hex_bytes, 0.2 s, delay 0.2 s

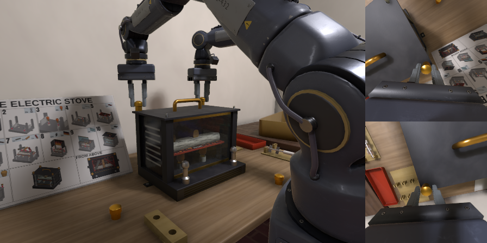R 78 65 865, 0 100 0, -87 0 -49, 32. L -143 63 690, 0 100 1, -100 0 -8, 26. Base. Camera 311, 0 18 98, 100 1 0

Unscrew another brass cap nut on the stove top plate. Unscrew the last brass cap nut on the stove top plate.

8058017FD8007FDCA19FF8057F780680680BCCA9FD800800800
